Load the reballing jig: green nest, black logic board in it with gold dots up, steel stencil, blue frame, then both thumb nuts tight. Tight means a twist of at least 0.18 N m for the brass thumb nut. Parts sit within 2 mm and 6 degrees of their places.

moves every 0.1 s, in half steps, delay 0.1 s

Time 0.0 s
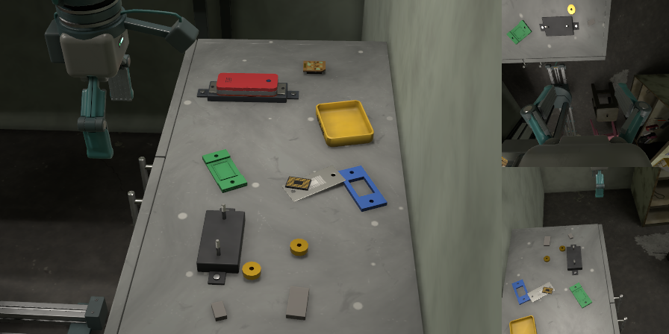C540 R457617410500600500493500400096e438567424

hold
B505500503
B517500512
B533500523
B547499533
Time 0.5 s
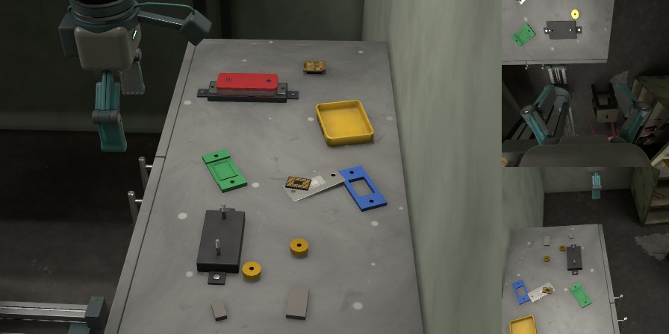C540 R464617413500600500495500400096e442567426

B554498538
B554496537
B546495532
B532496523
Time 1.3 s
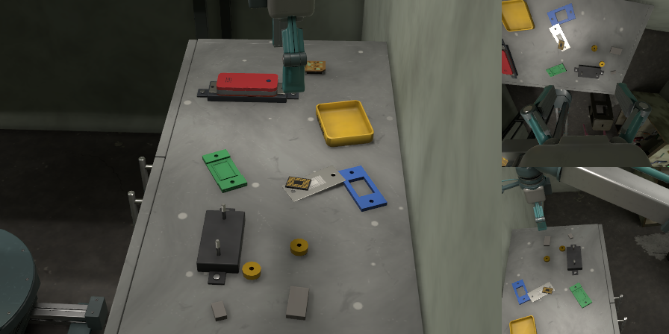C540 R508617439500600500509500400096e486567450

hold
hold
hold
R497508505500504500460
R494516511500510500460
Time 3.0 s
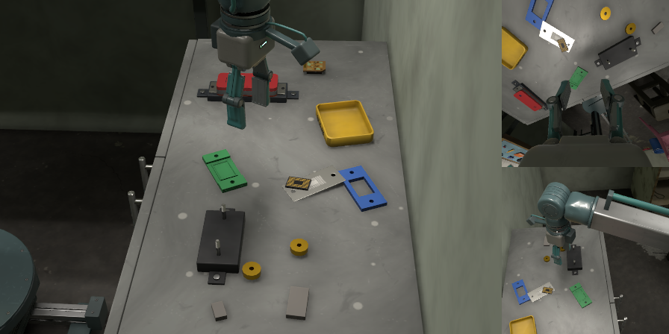C540 R494646457500600500444500417052e472591466

R462582554500554500500
R462584554500556500500
R462588554500556500500
R464594554500554500500
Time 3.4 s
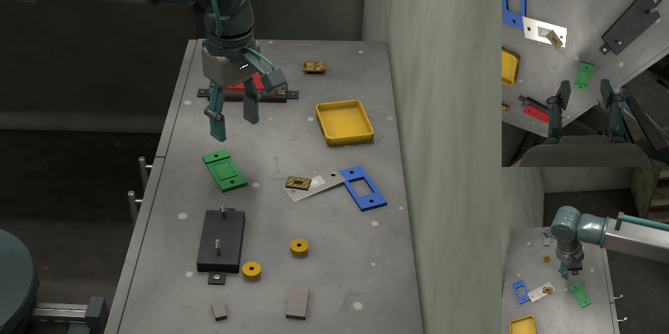C540 R488659466500600500423500437052e466603474

R469598545500546500500
R475598534502536500500
R483584523502524500500
R490562514
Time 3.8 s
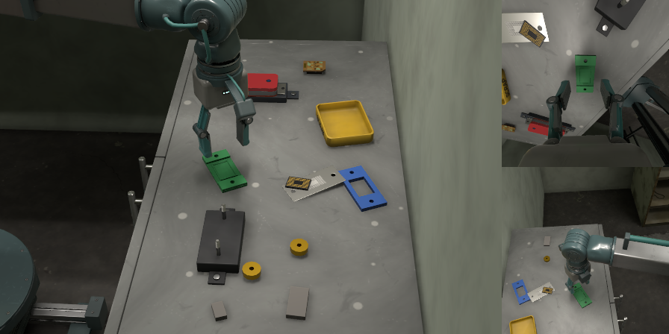C540 R483674473500600500410500457052e460616481

R495538507500506500500
R498520502
hold
hold
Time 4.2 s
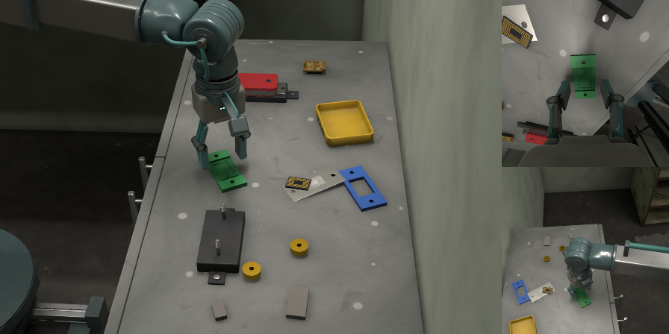C540 R483680474500600500408500461052e459622482

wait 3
R500508500
R500518500
R500524500
R500526500
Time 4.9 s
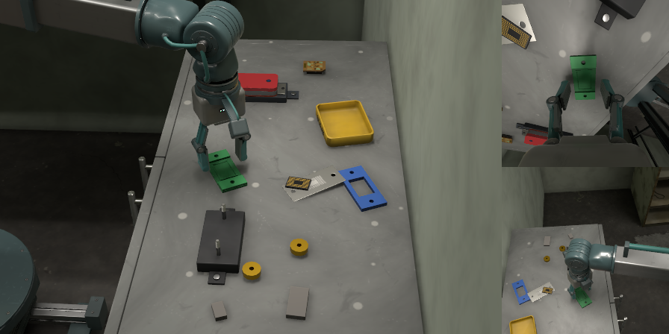C540 R483681474500600500408500460052e459624482

R500522500
R500516500500500500482
hold
hold
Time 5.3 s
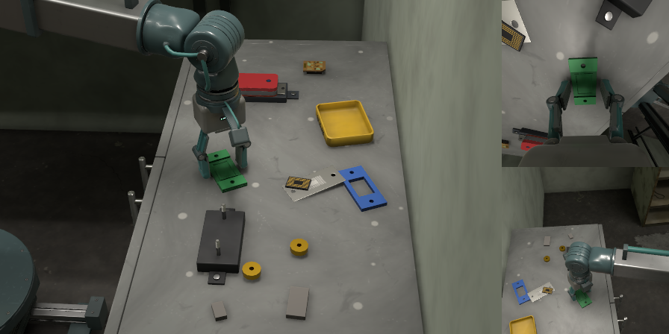C540 R483685474500600500408500460052e459627482

hold
hold
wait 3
R500502500500500500518
hold
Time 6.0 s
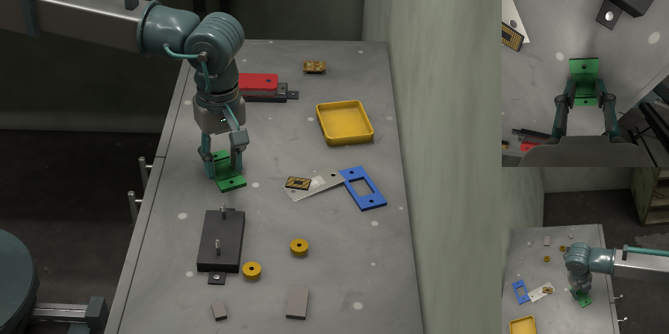C540 R483685474500600500408500460034e459627482

hold
hold
hold
hold
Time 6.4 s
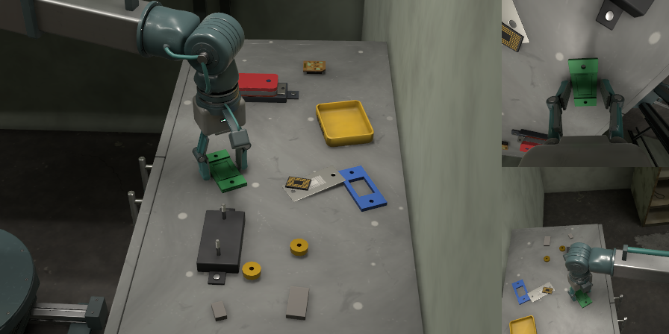C540 R483686474500600500408500460052e459627482

R500494500
R500484500
R500476500
R500472500
R500474500
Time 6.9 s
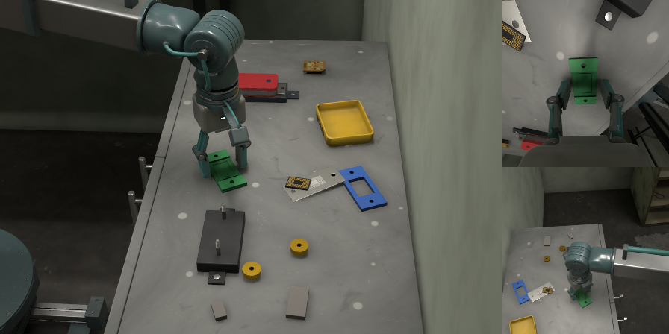C540 R483684474500600500408500460052e459626482

hold
R500490500
hold
hold
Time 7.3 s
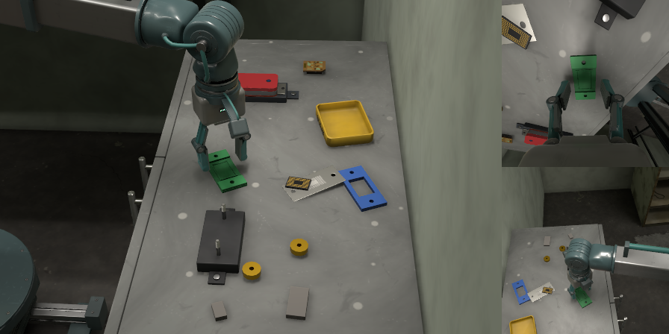C540 R483681474500600500408500460052e459623482

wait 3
R500510502
R501518504
R501528504
R500530502
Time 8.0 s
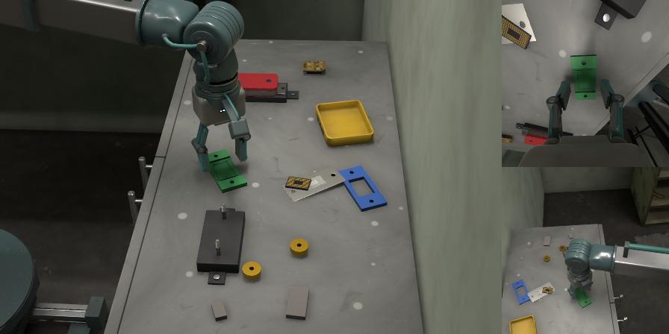C540 R483682474500600500408500460052e459624483

R500526502
R502518500500500500482
R502512500
hold
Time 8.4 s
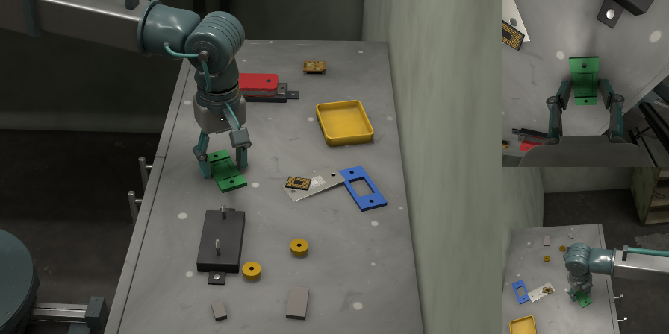C540 R483686474500600500408500460052e459627483

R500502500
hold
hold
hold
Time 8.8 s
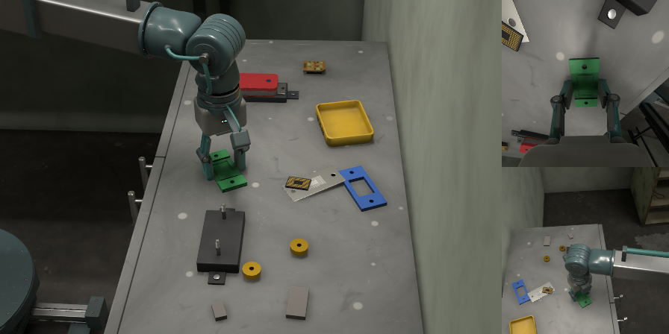C540 R483686474500600500408500460043e460628483

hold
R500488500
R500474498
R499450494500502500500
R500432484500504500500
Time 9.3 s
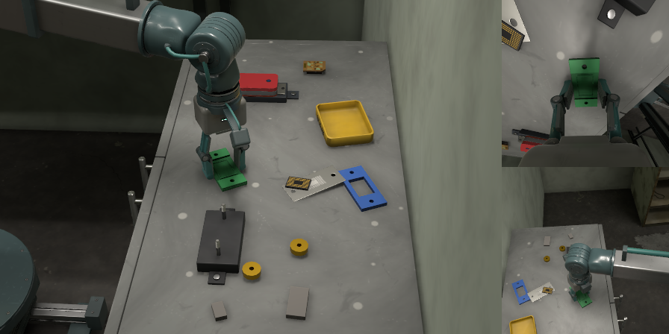C540 R483685474500600500408500460043e459627483

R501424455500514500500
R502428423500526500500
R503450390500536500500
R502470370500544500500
